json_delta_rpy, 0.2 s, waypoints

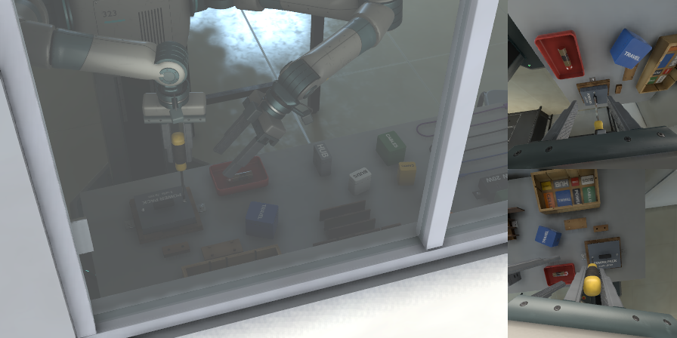R 560 15 187, -3 1 -100, -27 -96 0, 29. L 554 118 136, 0 -67 -75, 100 0 0, 70. Base. Camera 1875 -185 1446, -68 19 -70, 28 96 -1

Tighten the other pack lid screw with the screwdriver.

{"right": {"position": {"x": 0.4, "y": 0.7, "z": -2.0}, "rotation": {"roll": -0.1, "pitch": 0.1, "yaw": 12.7}, "grip": 0.00}, "left": {"position": {"x": 0.1, "y": 0.0, "z": -0.2}, "rotation": {"roll": 0.0, "pitch": -0.1, "yaw": 0.0}}}
